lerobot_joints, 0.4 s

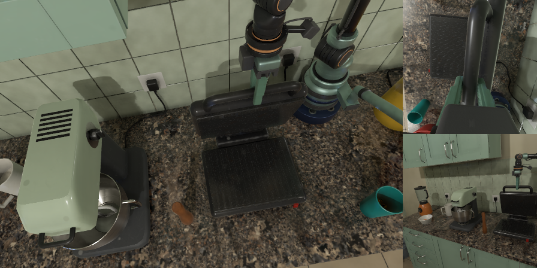R joints -29 -8 95 91 28, 294 159 359, 2 1 -100, 0 -100 -1, 22. Camera 420 487 818, 2 -48 -88, -98 15 -10
{"j1.pos": -28.5, "j2.pos": -8.1, "j3.pos": 95.5, "j4.pos": 91.2, "j5.pos": 28.4, "grip.pos": 27}

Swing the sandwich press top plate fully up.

{"j1.pos": -13.2, "j2.pos": -14.6, "j3.pos": 100.9, "j4.pos": 93.4, "j5.pos": 13.6, "grip.pos": 1}
